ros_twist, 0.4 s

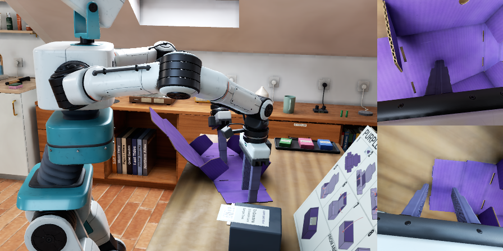R 521 -244 866, 0 10 -100, 2 99 10, 56. L 519 41 855, 0 -42 -91, -2 -91 42, 0. Base. Camera 177 -1194 1350, 16 95 -28, 99 -16 2

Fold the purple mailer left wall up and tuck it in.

right_twist: {linear: {x: 0.003, y: -0.004, z: -0.004}, angular: {x: 0.00, y: 0.00, z: 0.00}}
right_gripper: {position: 0.056}
left_twist: {linear: {x: -0.002, y: -0.002, z: -0.001}, angular: {x: 0.00, y: 0.00, z: 0.00}}
left_gripper: {position: 0.000}
cmd_vel: {linear: {x: 0.000, y: 0.000}, angular: {z: 0.000}}
